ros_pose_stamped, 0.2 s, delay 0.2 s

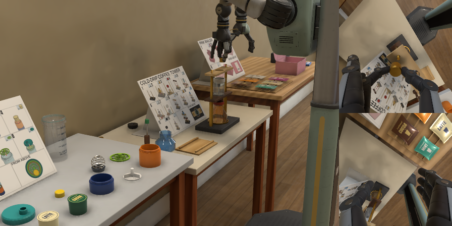R 450 -397 330, -1 0 -100, -79 -62 0, 100, tips 0 -59 145, 23 58 147, 0 58 147, -23 57 147. L 428 -101 332, 0 0 -100, -74 67 0, 20, tips 0 20 144, 23 -87 141, 0 -18 145, -23 -78 145. Base. Camera -481 2008 732, 48 -83 -29, -87 -50 -1
right_pose: {position: {x: 0.4496, y: -0.3972, z: 0.3304}, orientation: {x: 0.900, y: -0.437, z: -0.004, w: 0.001}}
right_gripper: {position: 0.0997}
right_thumb: {thumb_x: 0.0000, thumb_y: -0.0594, thumb_z: 0.1452}
right_index: {index_x: 0.0230, index_y: 0.0581, index_z: 0.1469}
right_middle: {middle_x: 0.0000, middle_y: 0.0580, middle_z: 0.1472}
right_ring: {ring_x: -0.0230, ring_y: 0.0573, ring_z: 0.1470}
left_pose: {position: {x: 0.4279, y: -0.1008, z: 0.3317}, orientation: {x: 0.406, y: -0.914, z: 0.000, w: 0.001}}
left_gripper: {position: 0.0204}
left_thumb: {thumb_x: 0.0000, thumb_y: 0.0201, thumb_z: 0.1436}
left_index: {index_x: 0.0230, index_y: -0.0869, index_z: 0.1414}
left_middle: {middle_x: 0.0000, middle_y: -0.0180, middle_z: 0.1451}
left_ring: {ring_x: -0.0230, ring_y: -0.0778, ring_z: 0.1449}
base: {forward: 0.0000, left: 0.0000, turn_left: 0.000}

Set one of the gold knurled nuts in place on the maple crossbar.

right_pose: {position: {x: 0.4495, y: -0.3972, z: 0.3304}, orientation: {x: 0.900, y: -0.437, z: -0.004, w: 0.001}}
right_gripper: {position: 0.1005}
right_index: {index_x: 0.0230, index_y: 0.0575, index_z: 0.1468}
right_middle: {middle_x: 0.0000, middle_y: 0.0584, middle_z: 0.1471}
right_ring: {ring_x: -0.0230, ring_y: 0.0576, ring_z: 0.1470}
left_pose: {position: {x: 0.4192, y: -0.1059, z: 0.3298}, orientation: {x: 0.406, y: -0.914, z: 0.003, w: -0.003}}
left_gripper: {position: 0.0055}
left_thumb: {thumb_x: 0.0000, thumb_y: -0.0028, thumb_z: 0.1341}
left_index: {index_x: 0.0230, index_y: -0.0891, index_z: 0.1399}
left_middle: {middle_x: 0.0000, middle_y: 0.0151, middle_z: 0.1281}
left_ring: {ring_x: -0.0230, ring_y: -0.0777, ring_z: 0.1450}
base: {forward: 0.0001, left: 0.0000, turn_left: 0.000}
